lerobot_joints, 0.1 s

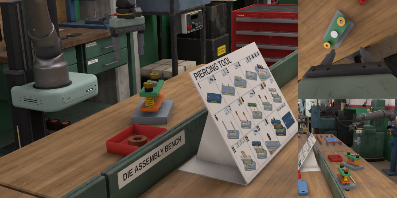R joints -118 -40 -106 89 -39 81 41, 544 -136 223, 0 0 -100, -44 -90 0, 80. Torso joints 519. Base. Camera 1495 -1477 552, -53 80 -29, 84 54 -5
{"j1.pos": -117.7, "j2.pos": -40.0, "j3.pos": -105.5, "j4.pos": 88.9, "j5.pos": -38.9, "j6.pos": 80.9, "j7.pos": 40.9, "grip.pos": 72, "t1.pos": 518.6, "forward.pos": 0.0, "left.pos": 0.0, "turn_left.pos": 0.0}

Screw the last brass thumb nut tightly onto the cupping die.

{"done": true}
